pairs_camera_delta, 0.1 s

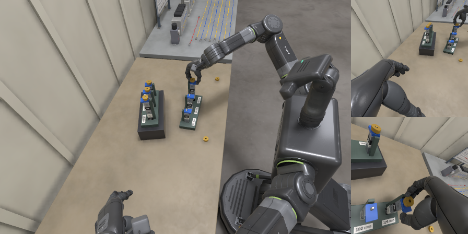R 95 -191 1043, 7 63 78, -65 -56 51, 38, tips 15 22 125, 24 73 126, 8 79 127, -10 40 66, -22 39 60. L -94 241 509, 42 36 84, 59 59 -55, 96, tips 15 12 123, 21 -106 124, 4 -106 125, -13 -107 122, -28 -104 102. Base. Camera 871, -8 -63 -77

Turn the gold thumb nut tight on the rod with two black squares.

R: position x=+9 y=-29 z=+25 rotation rx=-0.4 ry=-0.6 rz=-1.4 grip=-5 thumb thumb_x=+0 thumb_y=+0 thumb_z=+0 index index_x=-1 index_y=-2 index_z=-1 middle middle_x=-1 middle_y=-8 middle_z=-2 ring ring_x=+0 ring_y=+0 ring_z=+0 little little_x=+0 little_y=+0 little_z=+0 | L: position x=+4 y=-5 z=+0 rotation rx=-0.2 ry=-0.2 rz=+0.2 | base forward=+0 left=+0 turn_left=-0.1
